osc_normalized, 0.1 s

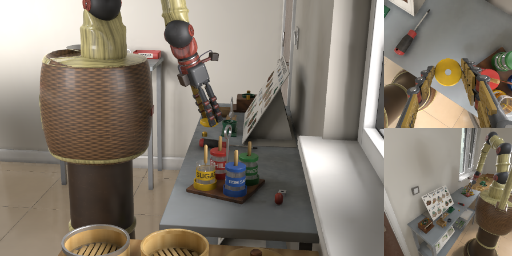R 413 -244 169, 32 20 -93, 54 -84 0, 53. Camera 472 -1832 603, -7 96 -29, 100 7 1

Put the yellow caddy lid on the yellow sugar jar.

[0.000, -0.091, 0.021, 0.005, 0.000, -0.107, 0.33]
